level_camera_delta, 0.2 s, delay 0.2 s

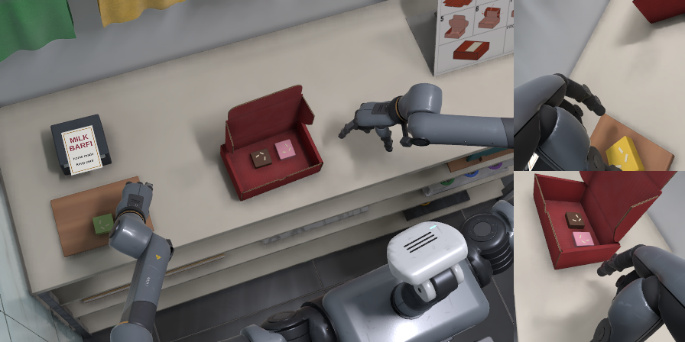R 375 1667 703, 6 98 -18, -90 13 41, 71, tips 17 -12 122, 29 106 123, 6 44 75, -13 40 67. L -173 1710 533, -20 97 12, -17 9 -98, 44, tips 17 -5 124, 27 -87 125, 6 -44 75, -13 -40 66. Base. Camera 1779, 6 94 34, 100 -6 0

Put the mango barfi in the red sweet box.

R500500500500500500501t500500500i500499500m500500499r500500500 L483506497500503502499t500500500i500499500m500500500r500500500 B500500500
